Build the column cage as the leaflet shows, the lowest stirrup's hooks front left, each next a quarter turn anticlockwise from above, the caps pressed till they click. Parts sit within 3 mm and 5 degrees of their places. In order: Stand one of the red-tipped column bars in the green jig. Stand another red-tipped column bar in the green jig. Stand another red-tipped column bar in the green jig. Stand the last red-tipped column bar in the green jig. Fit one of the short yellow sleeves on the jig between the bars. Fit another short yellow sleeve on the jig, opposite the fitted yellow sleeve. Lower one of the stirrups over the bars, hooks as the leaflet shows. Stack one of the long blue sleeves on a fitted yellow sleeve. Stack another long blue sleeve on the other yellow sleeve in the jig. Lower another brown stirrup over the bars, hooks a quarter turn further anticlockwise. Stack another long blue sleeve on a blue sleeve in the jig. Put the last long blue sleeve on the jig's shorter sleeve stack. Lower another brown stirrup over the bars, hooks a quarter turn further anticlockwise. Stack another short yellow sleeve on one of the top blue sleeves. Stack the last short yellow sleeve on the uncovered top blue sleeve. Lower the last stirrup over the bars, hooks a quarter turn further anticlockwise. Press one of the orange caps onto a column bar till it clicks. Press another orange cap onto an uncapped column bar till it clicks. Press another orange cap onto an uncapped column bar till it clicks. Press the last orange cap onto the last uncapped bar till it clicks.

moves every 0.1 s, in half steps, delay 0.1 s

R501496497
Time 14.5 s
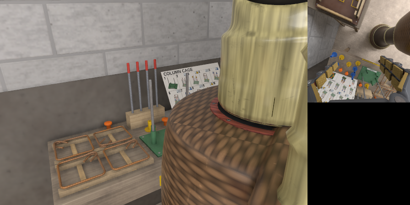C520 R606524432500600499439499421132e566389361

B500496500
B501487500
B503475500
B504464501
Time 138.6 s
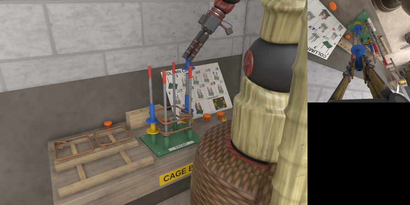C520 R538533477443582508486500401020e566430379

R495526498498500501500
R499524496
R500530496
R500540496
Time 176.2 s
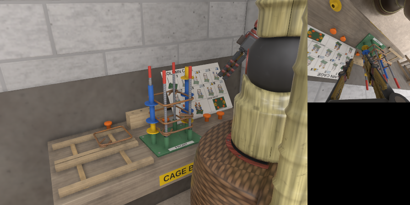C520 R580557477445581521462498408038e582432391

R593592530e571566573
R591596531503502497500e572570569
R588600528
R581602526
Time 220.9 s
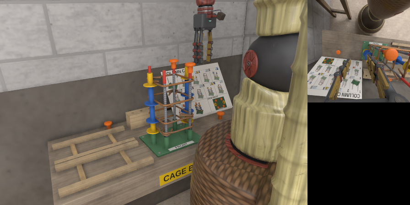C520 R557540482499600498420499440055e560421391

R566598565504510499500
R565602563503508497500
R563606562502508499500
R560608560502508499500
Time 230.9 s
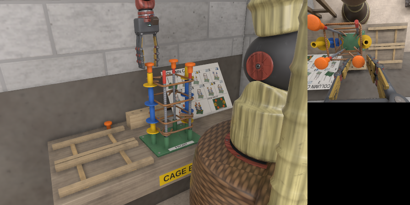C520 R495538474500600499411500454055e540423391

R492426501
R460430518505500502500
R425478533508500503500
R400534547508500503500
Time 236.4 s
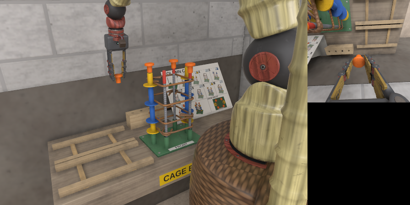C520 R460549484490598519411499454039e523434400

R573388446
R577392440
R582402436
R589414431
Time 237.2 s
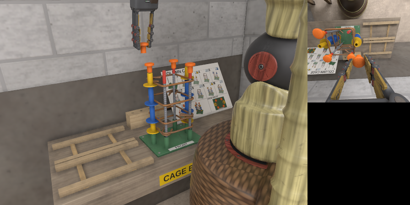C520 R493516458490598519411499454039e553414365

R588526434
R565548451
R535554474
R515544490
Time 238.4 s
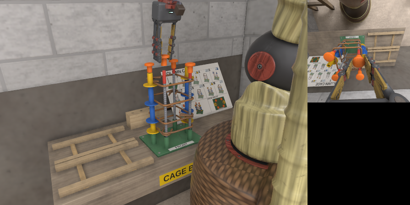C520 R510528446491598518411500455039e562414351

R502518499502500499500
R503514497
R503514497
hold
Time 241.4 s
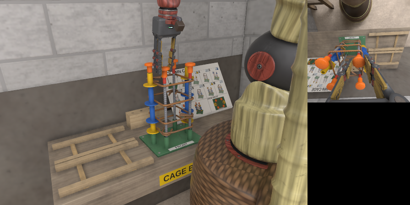C520 R510539446491598518411500455039e560415356

hold
hold
hold
hold
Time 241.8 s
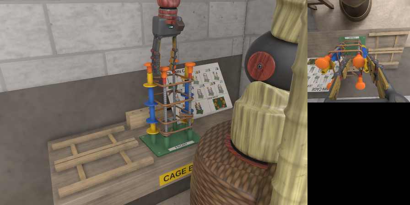C520 R510539446491598518411500455055e560415356

hold
hold
R504460499
R507418495
R521382483
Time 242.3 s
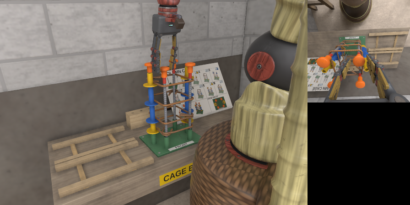C520 R510534446491598519411501454055e560415355

R542378469
R555392459
R558416456
R549444461
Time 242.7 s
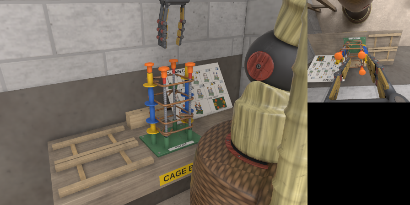C520 R518512440490598519411500454055e568414340

R539462472
R522480485
hold
hold
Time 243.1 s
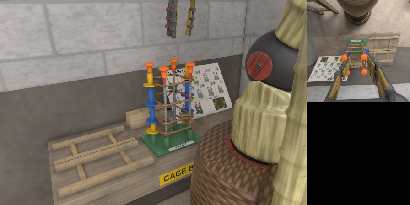C520 R524506435490598519411500454055e572415330

hold
hold
hold
hold
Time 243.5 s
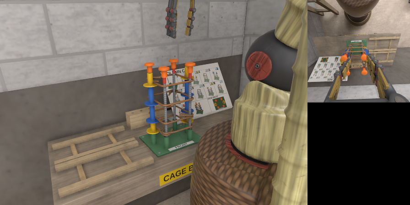C520 R524506435491598518411500454055e572415330

R504498499
hold
hold
hold
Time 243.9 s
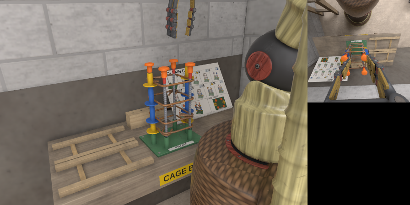C520 R524506435491598518411500454055e572415330

hold
hold
hold
hold
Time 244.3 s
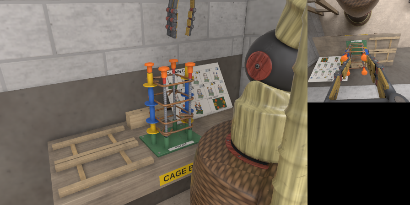C520 R524506435491598518411500454055e572415330

done
